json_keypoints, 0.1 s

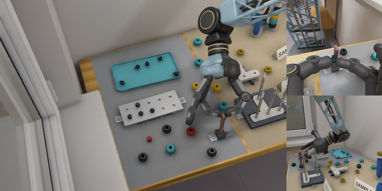R 501 189 860, -87 17 -47, 20 98 0, 7, tips 0 -17 159, 30 95 176, 0 13 160, -30 94 177. Base. Camera -47 462 1715, 62 -6 -78, -19 -98 -8
{"arm": {"points": [604.8, 168.3, 916.3, 498.2, 175.8, 860.0, 503.6, 202.5, 860.0], "thumb": [0.0, -17.2, 158.6], "index": [30.3, 94.9, 176.4], "middle": [0.0, 13.4, 160.0], "ring": [-30.3, 94.3, 176.7]}, "base": [0.0, 0.0, 0.000]}

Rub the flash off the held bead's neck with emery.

{"arm": {"points": [605.4, 167.5, 905.2, 499.6, 178.6, 848.9, 503.6, 198.2, 848.8], "thumb": [0.0, -6.5, 151.8], "index": [30.3, 95.3, 176.2], "middle": [0.0, -1.6, 152.0], "ring": [-30.3, 94.3, 176.8]}, "base": [-0.2, 0.0, 0.000]}
